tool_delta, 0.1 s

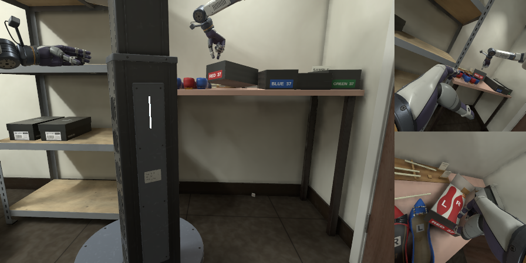R 102 -140 1291, 5 99 -11, 78 4 63, 9, tips 15 29 124, 16 63 125, 6 44 75, -10 40 66, -22 39 59. L -425 -89 868, 95 24 19, 10 34 -94, 96, tips 15 12 123, 21 -106 124, 4 -106 125, -13 -107 122, -28 -104 102. Base. Camera 854, 0 21 98, 100 0 0

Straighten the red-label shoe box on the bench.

R502500507500500500499i500501500m500500500r500500500l500500500 L500500500 B500500500
